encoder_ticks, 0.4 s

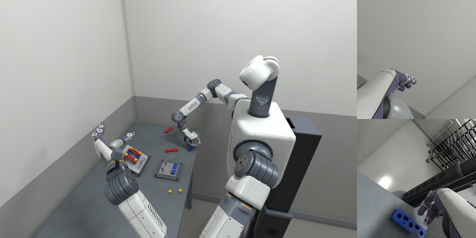R joints 91 65 -119 107 114 -84 -142, 347 -322 18, 3 14 -99, -99 13 -1, 19, tips 17 23 106, 17 70 108, 7 43 74, -10 40 66, -22 39 60. L joints 29 39 1 114 97 -44 58, 543 188 426, 3 -99 13, -99 -5 -14, 96, tips 15 12 123, 21 -106 124, 4 -106 125, -13 -107 122, -28 -104 102. Torso joints 771. Camera 204 693 784, 19 -86 -48, -97 -22 0
3082,2793,690,3262,3342,1096,433,19,17,23,106,17,70,108,7,43,74,-10,40,66,-22,39,60,2374,2487,2063,3343,3154,1545,2705,96,15,12,123,21,-106,124,4,-106,125,-13,-107,122,-28,-104,102,771

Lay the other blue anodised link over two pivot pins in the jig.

3056,2770,676,3234,3338,1124,417,19,17,23,107,17,71,107,7,44,74,-10,41,65,-21,40,59,2369,2485,2065,3344,3155,1545,2700,96,15,12,123,21,-106,124,4,-106,125,-13,-107,122,-28,-104,102,773
